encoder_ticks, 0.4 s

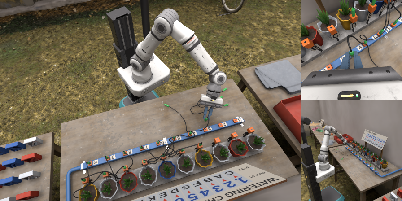R joints -22 24 105 -56 51 108, 631 77 139, 44 -52 -73, -75 -66 1, 11. Torso joints 407. Base. Camera 802 -364 969, -45 26 -85, 56 83 -5
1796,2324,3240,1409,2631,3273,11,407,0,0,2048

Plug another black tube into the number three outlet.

1812,2402,3217,1355,2588,3332,0,407,0,0,2048
